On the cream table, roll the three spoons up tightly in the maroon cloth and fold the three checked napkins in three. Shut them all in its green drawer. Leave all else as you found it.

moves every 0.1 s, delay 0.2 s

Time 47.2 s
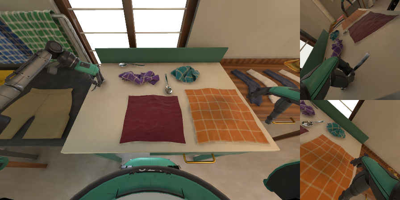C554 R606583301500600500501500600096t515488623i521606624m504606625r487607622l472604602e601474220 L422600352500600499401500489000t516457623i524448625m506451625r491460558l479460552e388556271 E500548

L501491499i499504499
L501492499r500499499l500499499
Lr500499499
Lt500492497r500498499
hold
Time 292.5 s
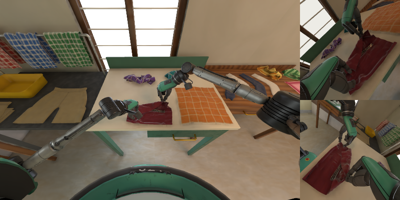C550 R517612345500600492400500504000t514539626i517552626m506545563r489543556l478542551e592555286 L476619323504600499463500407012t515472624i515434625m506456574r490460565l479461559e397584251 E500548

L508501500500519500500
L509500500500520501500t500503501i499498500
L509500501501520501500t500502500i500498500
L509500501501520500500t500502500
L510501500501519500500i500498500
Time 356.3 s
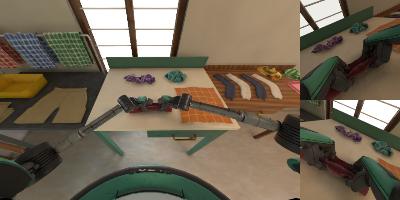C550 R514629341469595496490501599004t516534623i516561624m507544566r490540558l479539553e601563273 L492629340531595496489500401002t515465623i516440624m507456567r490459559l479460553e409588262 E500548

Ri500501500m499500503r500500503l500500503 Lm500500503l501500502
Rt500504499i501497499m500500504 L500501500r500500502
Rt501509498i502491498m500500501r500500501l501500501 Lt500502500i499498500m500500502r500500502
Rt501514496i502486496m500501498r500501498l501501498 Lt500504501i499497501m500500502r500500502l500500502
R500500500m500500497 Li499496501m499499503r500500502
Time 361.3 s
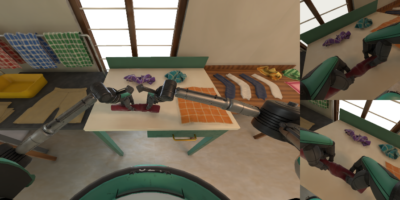C550 R494611331471594481491517598000t516540623i516555624m507544566r490542559l478541554e590561284 L472612330529594481490483402000t516461623i516446624m506455563r490457556l478458551e393578258 E500548

Rt501513495i502488495m500500498r500500498
R500500499 L499499500499500500500
R496500497r500501499 L496499498
R492500495499500500500 L492499496499500501500
R488500494498499500500 L489499494499500501500
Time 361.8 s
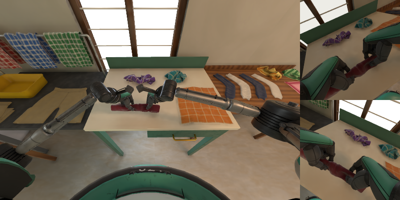C550 R494611331471594481491517598000t516540623i517555624m507545563r490542556l478542551e590561284 L472612330529593480490482402000t516461623i516446624m506455563r490457556l478458551e393578258 E500548

R487500493498499499500 L487499493498501500500
R486500492498500499500 L486499492498501500500
R485499492498500500500 L485500492498500500500
R484500492498500500500 L484499492498500500500
R483500491498500500500 L483500492497500500500
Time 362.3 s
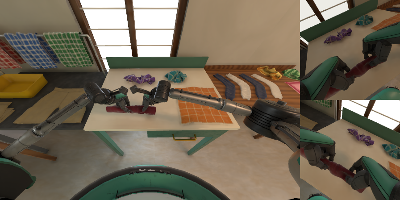C550 R488612328472593478490520598000t516540623i517555624m507545563r490543556l478542551e586563286 L466612327528593478489480403000t516461623i516446624m506455563r490457556l478458551e389575255 E500548

R482500491497500500500e485501507 L483499492497500500500
R481500491497500500500e485500508 L482500491497500501500
R481500491498500500500 L481499491498501501500e485483491
R481500491498500499500 L480500491497501500500
R480499491497500499500 L480499492497500500500
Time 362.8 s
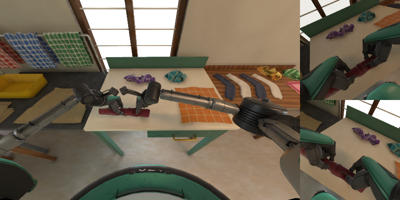C550 R479612323472592474490524596000t516540623i517555624m507545563r490543556l478542551e579564289 L457612323528592474490476404000t516461623i516446624m506455563r490457556l478458551e383570250 E500548

R479500491497500500500 L480500492497500500500
R478501490497500500500 L479501490497500501500
R478503489497500500500 L477502490497500501500
R477504489497500500500 L477503490496500500500
R477506490497500500500 L477505491496500500500
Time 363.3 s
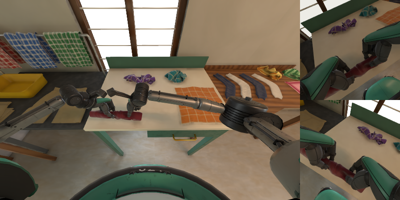C550 R468612318472591469490529595000t516540623i517555624m507545563r490543556l478542551e569565292 L446612318527591469490471405000t516461623i516446624m506455563r490457556l478458551e376560245 E500548

R479507492497500500500 L479507492497500500500
R483508494498500500500 L482508494498500500500
R488509498499500500500 L487509498
R492511501 L491510501499500501500
R495512505 L495512505
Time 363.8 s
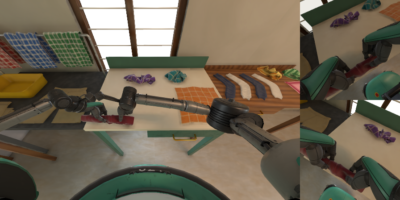C550 R458615314473590465490534594000t516540623i517555624m507545563r490543556l478542551e559568292 L436616314527589464490466407000t516461623i516446624m506455563r490457556l478458551e371550240 E500548

R497514508 L497513508500500500500
R498512510502500500500e497499501 L499512510502500500500
R499510510504500500500 L499509510504500500500
R500506510506500501500 L500506510506500499500
R501505509506500501500 L500504509507500499500
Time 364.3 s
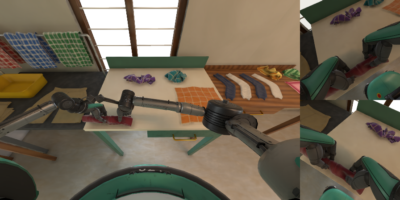C550 R456621318473590466490533594000t516540623i517555624m507545563r490543556l478542551e555569292 L434622317527590465490467406000t516461623i516446624m506455563r490457556l478458551e373554240 E500548

R501503505504500501500 L501502506
R501501502502500500500
hold
hold
hold
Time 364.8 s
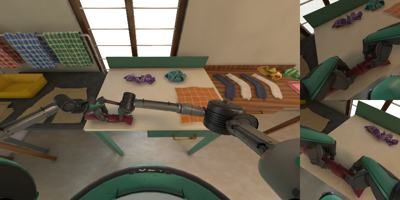C550 R456623321472592472490526596000t516540623i517555624m507545563r490543556l478542551e556569292 L434624321528592471489473404000t516461623i516446624m506455563r490457556l478458551e373556240 E500548

R501500502501500500500 L501500501501500500500
R501501504502500500500 L502501503502500500500
R502502506503500500500 L502502505503500500500
R502502506503500501500 L502503506504500499500
R503503507504500501500 L503503507504500499500
R503503508505500501500 L503503507505500499500
R504502508505501501500 L504502508506500500500
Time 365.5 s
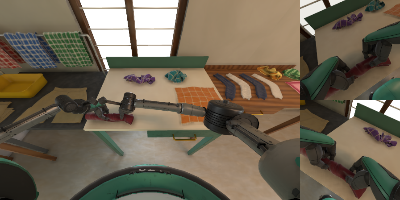C550 R457624323472593475490523597000t516540623i517555624m507545563r490543556l478542551e556569292 L435625322528593475489477403000t516461623i516446624m506455563r490457556l478458551e374558240 E500548

R504502509506501501500 L504502508506500500500
R504502508506500500500 L504502508506500499500
R503503508506500500500 L503502508506500499500
R503502507506500501500 L503501507506500499500
R503502506506500501500 L503501507506500500500
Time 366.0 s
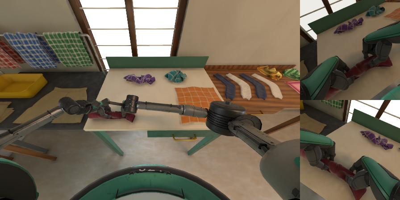C550 R458625328471594484490514599000t516540623i517555624m507545563r490543556l478542551e558570291 L436627327529594484489486402000t516461623i516446624m506455563r490457556l478458551e375561240 E500548

R503501506505500501500 L502501506505500500500
R502501505504500500500 L502500505504500499500
R501501503503500500500
hold
L500500500501500500500
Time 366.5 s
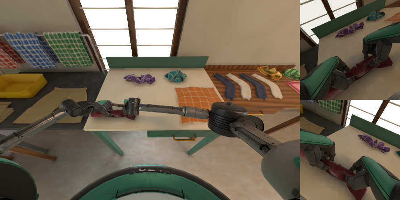C550 R460626332470595493490504599000t516540623i517555624m507545563r490543556l478542551e560571290 L438628331530595492489495401000t516461623i516446624m506455563r490457556l478458551e376563239 E500548

hold
hold
hold
hold
hold
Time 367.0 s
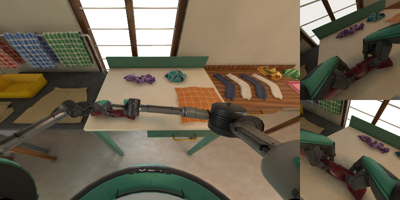C550 R460627332470595494490503599000t516540623i517555624m507545563r490543556l478542551e560571290 L438628331531595494489497401000t516461623i516446624m506455563r490457556l478458551e377563239 E500548

hold
L500500500
Rt500508497i501492497m500500502r500499502l501499501 Lt500491497i501508497m500500502r500501502l501501501
R501500500t499499500i499500500m500498504r500496504l501498505 Lt500501500i500499500m500502504r500503504l501501503
Rt499491501i498508501m500499509r500498508l500499505 Lt500508501i499492501m500501507r500502508l501502507
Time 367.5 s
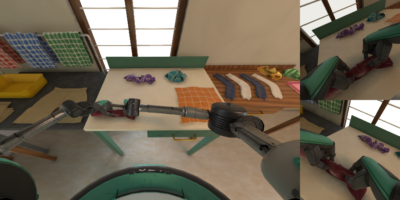C550 R460627332470595494490503599000t516540623i517555624m507545563r490543556l478542551e560571290 L438628331530595494489497401000t516461623i516446624m506455563r490457556l478458551e377563239 E500548

Ri498507501r500499507l500499504 Lr500501507
Rt499487501i498512501m500500505 L500500500t500513501i499487501m500500503l500501504
Rt499495501i499504501m500500502r500500502l500500502 Lt499505501i499495501m500500502r500500502l500501502
Rt500493500i500507500m499500502r500500501 Lt499507500i499493500m500500502r500500502
R500500500501500500500t500498500i500502500r500500501 L500500500501499500500t500502500i500498500m500500502r500500501l500500501
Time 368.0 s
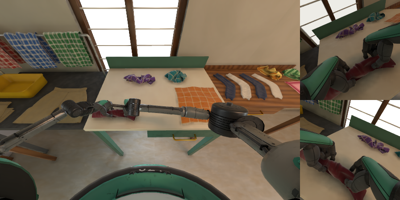C550 R460627332470595494490503599010t515529624i515565625m507543573r490540565l478540557e560571290 L438628331530595494489497401011t515472624i515435625m506456570r490460565l479460558e377563239 E500548

Rt500493500i500507500l501500501 Lt500507500i500493500m500500502
Rt500498500i499502500 Lt500502500i500498500m500500502
Rt500493500i499506500 L500500500t500506500i500494500
Rt500498500i500501500l500499501 Lt500502500i500499500
Rt500493500i500507500 Lt500507500i500493500
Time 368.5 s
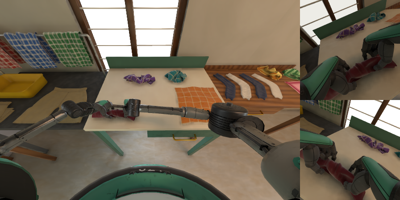C550 R460627332470595495490502599019t515523624i515571626m506543574r490540566l479540559e560571290 L438628331530595495489498401020t515478625i515428625m507456573r490460566l479461559e377564239 E500548

Rt500493500i500507500 Lt500507500i500493500
Li500494500
hold
hold
hold
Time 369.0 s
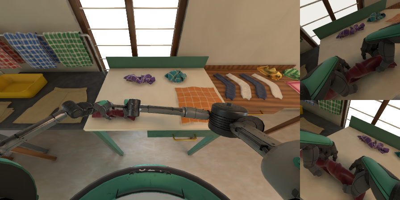C550 R460627332470595495490502599032t515514624i515580626m506543574r490540566l478539560e560571290 L438628331531595495489498401033t515486624i515420625m507456574r490460566l479461559e377564239 E500548

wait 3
R502488500t500498500i500502500e504494503 L498488500t501502500i500498500
R504477499e507489505 L496476500
R508471499i500502500e511488506 L495471500t500502500
R511473499e513490504 L497473499500501501500
R517475500500499500500e518489503 L498475500500502501500
R522475501501497499500 L499476502501503501500
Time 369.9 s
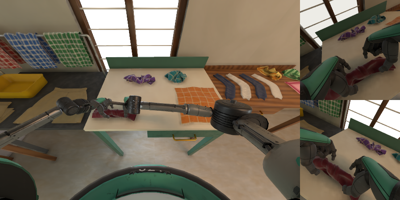C550 R462620332470595495490502599035t514512624i515582626m506543574r490540566l478539560e562568292 L436621331530595495490498401036t515488624i515418625m507456574r490460566l479461559e374559239 E500548

R530477503501495498500 L500478504501504502500
R536478504501494497500 L501480505501506503500
R542481506501493496500 L502482506501507504500
R546484507501492495500 L502486507501508504500
R548488508502491495500e541479488 L503489508502509505500
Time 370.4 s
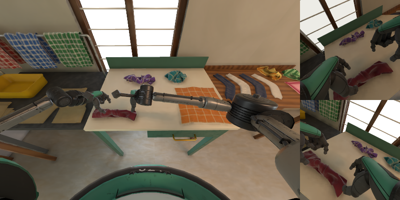C550 R472609332472596495486501599036t514512624i515582626m506543574r490540566l478539560e576562292 L436611332528596495485499401036t515489624i515418625m507456574r490460566l479461559e372553240 E500548

R548491508502491495500 L502492508502509505500
R545495507501492495500 L502495507502509505500
R539497506501493496500 L502497506502507504500
R525499504 L501499504501504502500
R510499502500498499500
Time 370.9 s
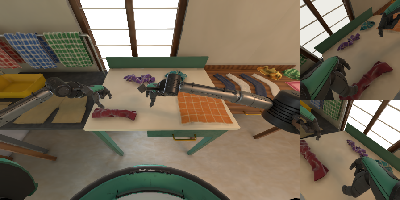C550 R498602336481598495470499595036t514512624i515582626m506543574r490540566l478539560e595552285 L436605336518598494469500405036t515489624i515418625m507456574r490460566l479461559e374556245 E500548

hold
hold
hold
B500495500
B500487500
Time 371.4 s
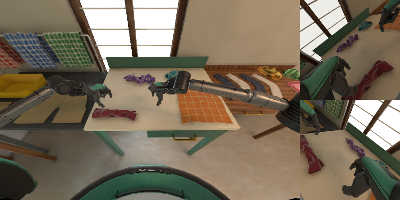C550 R504602337483598494466500594036t514512624i515582626m506543574r490540566l478539560e599551282 L437604337516598494466500406036t515489624i515418625m507456574r490460566l479461559e375557246 E500548

L502499500 B500477500
B500468500
B500460500
B500452500
B500446500
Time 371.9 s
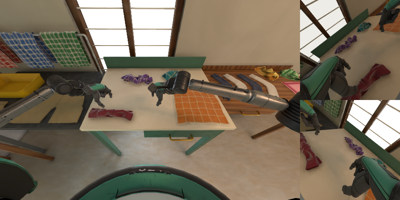C550 R505602337484599494466500594036t514512624i515582626m506543574r490540566l478539560e600551282 L437605337517598494466500406036t515489624i515418625m507456574r490460566l479461559e376557246 E500548

B500442500
B500439500
B500437500
B500437500
B500439500
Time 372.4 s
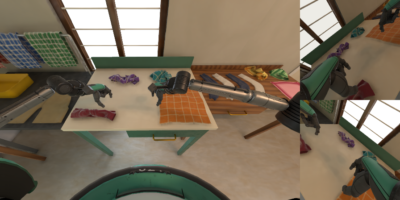C550 R504602337483598494466500594036t514512624i515582626m506543574r490540566l478539560e599551282 L437604337516598494466500406036t515489624i515418625m507456574r490460566l479461559e375557246 E500548

B500441500
B500445500
B500451500
B500459500
B500467500
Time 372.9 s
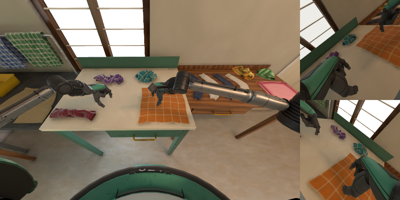C550 R504602337483598494466500594036t514512624i515582626m506543574r490540566l478539560e602551282 L437604337516599494466500406036t515489624i515418625m507456574r490460566l479461559e377557246 E500548

B500476500
B500485500
hold
hold
hold
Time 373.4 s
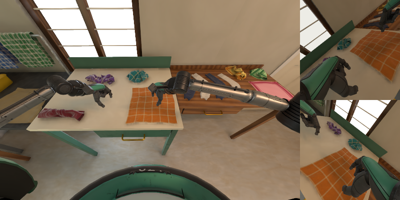C550 R504602337483598494466500594036t514512624i515582626m506543574r490540566l478539560e598551282 L437604337516599494466500406036t515489624i515418625m507456574r490460566l479461559e374557246 E500548

hold
hold
hold
hold
hold
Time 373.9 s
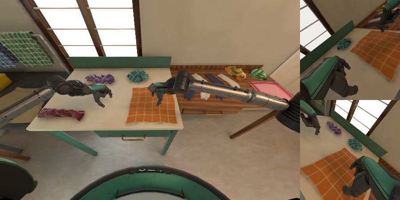C550 R504602337483598494466500594036t514512624i515582626m506543574r490540566l478539560e599551282 L437604337516598494466500406036t515489624i515418625m507456574r490460566l479461559e375557246 E500548

hold
R502500499502497497500 L503500499502503502500t500499500
R505500497503494495500t500502500i500499500 L507500497503506505500i500501500
R507500496504491494500t500501500 L510499496504509507500t500494500i500505500r500500499l500500499
R507500496505490493500i500498500 L510499495505510507500t500498500i500502500r499500500l501500500
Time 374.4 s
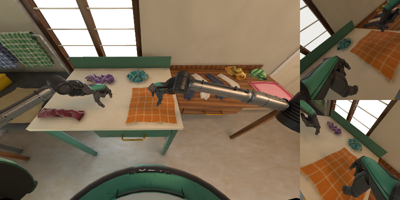C550 R505602337485599495465499594036t514512624i515582626m506543574r490540566l478539560e599550282 L437604337515599495465500406036t515489624i515418625m507456574r490460566l479461559e375557246 E500548

R507501495505489492500t501505500i501496500m500500499 L511501494505511508500t500495500i500505500
R507502494506489491500t500501500i500498500m501500500 L511502493506511508500t500500499i500501500r500500501l500500501
R508503493506488491500t500505500i500495500 L512502493506512508500t500501500i500499500
R509504493507487492500t500500501i500499500 L513503493507513508500t500501500i500499500
R509504492507486492500t501500500 L515503492507514508500
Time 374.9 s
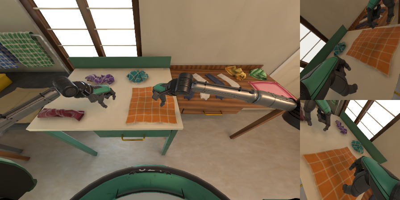C550 R509602335498600502449497586030t515516624i515579626m506543574r490540566l478539560e601548281 L442605335502600502449503414029t515484624i515423625m507456574r490460566l479461559e376558247 E500548

R510505491507485492500t500499500 L515503491507515508500
R510506490507485492500 L515504490508516508500t500495500i500505500r500500499l501500499
R510508490508485492500t500501500i500499500 L514506490508516508500t500498500i500502500l501500500
R510509489508484492500 L515506489508516507500t500495500i500505500l500500499
R510509489508484492500 L515506489507516507500t500499500i500501500l500501500
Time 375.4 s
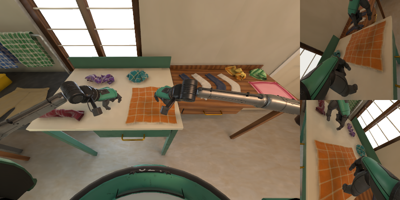C550 R514605331510598515429496570029t515516624i515578626m507543574r490540566l478539560e605547277 L448606331490598515428504430030t515484624i515423625m507456574r490460566l479461560e376559248 E500548

R510509489507484493500t500505499i500495499m500500499r500500499l501500499 L515507489508516507500t500501500i500499500l500500501
R510510489507484494500t500502500i500499500m499500500r499500500l501500500 L515508489508516506500t500501500i500499500l500500501
R510510489507484495500t500505500i500495500r500500499 L515508489507516505500i500499500
R510510489506484495500t500499500i499500500r500500501 L514508490506515505500t500499500i500501500
R510511489506485495500i500501500 L513509489506515504500
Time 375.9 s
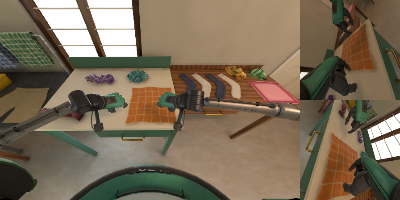C550 R519609326516593533412498547024t515519624i515574625m506543574r490540566l479539559e610546271 L456610326485593533411502454026t515482624i515425625m507456574r490460566l479461560e377561247 E500548

R509513489506485496500t500498500i500502500e509495488 L513511489507515503500t500498500
R508515488506486498500e508497487 L512514489507514502500t500499500
R508515489507486499500e508498486 L511516489507513501500
R507515489506487499500 L510515491506513500500
R507515490506488499500t500501500i500499500 L509515491506512500500
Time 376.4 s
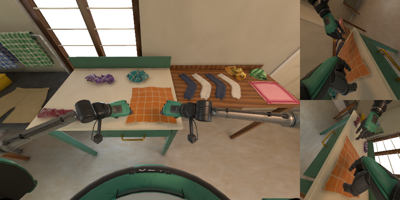C550 R523615321511588547403501522025t515519624i515575625m506543574r490540566l479539560e615544264 L463615322489588547402499479025t515481624i515426625m507456574r490460566l478461560e377562246 E500548

R506514492505490500500 L508514492505511500500
R506513493504491500500 L506513493504509500500
R503508495 L504507496
R501503498501498500500 L502503498501502500500
hold
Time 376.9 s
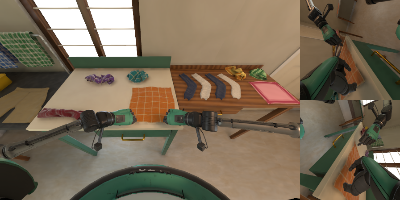C550 R526622317502583556400500504024t515519624i515574625m506543574r490540566l479539560e618544259 L467622318499583556400500497025t515481624i515426625m507456574r490460566l478461560e377563245 E500548

hold
R500503500 L500503500
R501506499 L500506500
R501508499 L500509499
R501508499 L500508499
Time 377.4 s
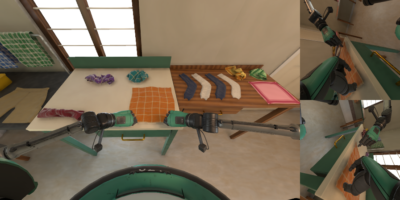C550 R527623317501582557400500501024t515520624i515574625m506543574r490540566l479539560e618544258 L468623317500582557400500500025t515481624i515426625m507456574r490460566l478461560e377563245 E500548

R501508499 L501508499
R501507499 L501507500
L500505500
hold
L500500499
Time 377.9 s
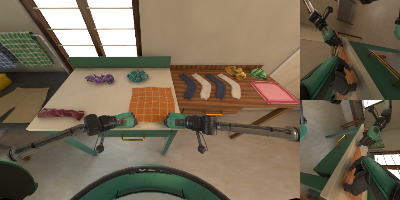C550 R527627316501582557400500501024t515520624i515574625m506543574r490540566l479539560e617546258 L468628317500582557400500500025t515481624i515426625m507456574r490460566l478461560e378565244 E500548

hold
R500500500
R500501500 L500500501
R500501501 L500501501
R500501501 L500502501
R500501501 L500502501
